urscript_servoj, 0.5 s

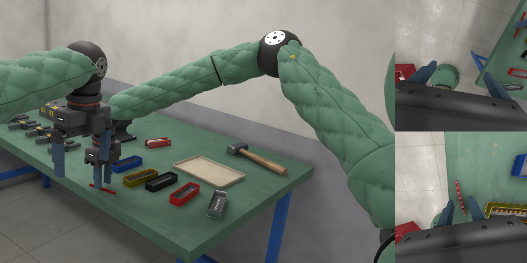R joints -58 144 35 85 122 -61 21, 890 -358 27, 0 0 -100, 13 -99 0, 34. L joints 101 15 -84 93 101 -98 80, 727 -138 211, 0 0 -100, 0 -100 0, 110. Torso joints 499. Camera 171 356 540, 48 -82 -31, -84 -53 11
servoj([-1.0039, 2.5201, 0.6094, 1.4905, 2.1319, -1.0623, 0.3674]) # right
rq_move(175) # right
servoj([1.7632, 0.2573, -1.4731, 1.6302, 1.7578, -1.7024, 1.3938]) # left
rq_move(0) # left
set_torso([0.499])

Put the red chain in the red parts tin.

servoj([-1.0211, 2.5220, 0.6081, 1.4896, 2.1270, -1.0477, 0.3698]) # right
servoj([1.7635, 0.2580, -1.4728, 1.6314, 1.7580, -1.7024, 1.3945]) # left
